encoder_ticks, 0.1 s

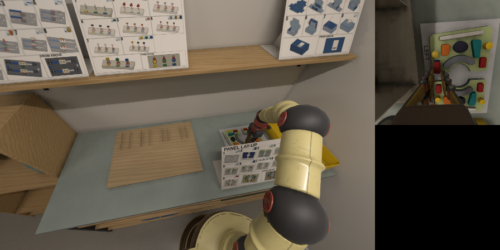R joints 11 29 32 76 0 43 -123, 660 -126 63, -1 0 -100, 93 37 -1, 18. Torso joints 257. Base. Camera 55 205 905, 63 12 -77, 19 -98 0
2176,2380,2407,2912,2045,2540,654,18,257,0,0,2048

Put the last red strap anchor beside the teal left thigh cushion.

2177,2383,2409,2913,2045,2536,653,8,257,0,0,2048
